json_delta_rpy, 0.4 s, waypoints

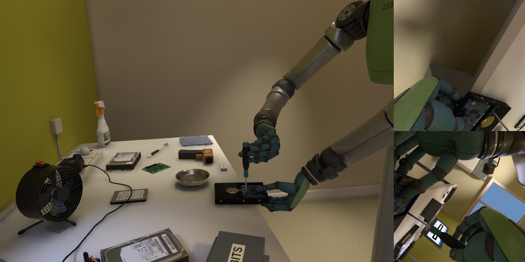R 575 -7 135, 93 35 -14, -36 93 -6, 13, tips 14 30 126, 21 58 124, 4 58 123, -12 66 122, -27 70 109. L 527 -25 4, 84 -54 -6, -4 -18 98, 10, tips 16 -30 126, 22 -57 124, 4 -54 121, -12 -53 120, -28 -62 109. Camera 878 607 373, -25 -94 -24, -96 27 -4

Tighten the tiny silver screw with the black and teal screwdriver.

{"right": {"position": {"x": -2.5, "y": 3.6, "z": -3.2}, "rotation": {"roll": -0.3, "pitch": -0.2, "yaw": -21.6}, "grip": 0.00, "thumb": {"thumb_x": 3.1, "thumb_y": 28.4, "thumb_z": -10.2}, "index": {"index_x": -0.8, "index_y": -12.7, "index_z": -4.9}, "middle": {"middle_x": 1.0, "middle_y": -11.2, "middle_z": -5.4}, "ring": {"ring_x": 0.0, "ring_y": -0.4, "ring_z": 0.8}, "little": {"little_x": 0.1, "little_y": 0.0, "little_z": 0.0}}, "left": {"position": {"x": 0.0, "y": 0.2, "z": -1.5}, "rotation": {"roll": 0.1, "pitch": 0.1, "yaw": 0.0}, "grip": 0.00, "thumb": {"thumb_x": -1.0, "thumb_y": -21.9, "thumb_z": -6.1}, "index": {"index_x": -1.0, "index_y": 9.0, "index_z": -3.4}, "middle": {"middle_x": 0.4, "middle_y": 4.9, "middle_z": -3.0}, "ring": {"ring_x": 0.0, "ring_y": 0.2, "ring_z": -0.1}, "little": {"little_x": 0.3, "little_y": -0.5, "little_z": 0.0}}}
